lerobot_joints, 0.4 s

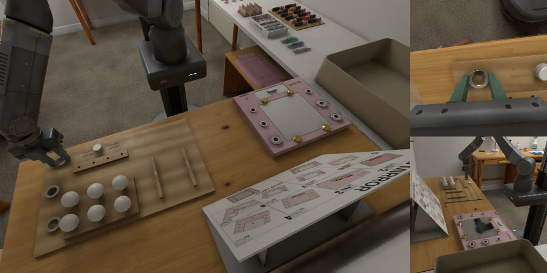R joints 48 60 72 0 48 -47, 400 -476 21, 0 0 -100, 2 100 0, 36. Torso joints 464. Base. Camera 858 -136 553, -56 19 -81, 36 93 -3
{"j1.pos": 48.0, "j2.pos": 59.7, "j3.pos": 72.3, "j4.pos": 0.1, "j5.pos": 47.9, "j6.pos": -46.8, "grip.pos": 33, "t1.pos": 464.0, "forward.pos": 0.0, "left.pos": 0.0, "turn_left.pos": 0.0}

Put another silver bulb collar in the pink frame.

{"j1.pos": 48.0, "j2.pos": 58.3, "j3.pos": 72.6, "j4.pos": 0.1, "j5.pos": 49.2, "j6.pos": -46.8, "grip.pos": 24, "t1.pos": 464.1, "forward.pos": 0.1, "left.pos": -0.2, "turn_left.pos": 0.0}
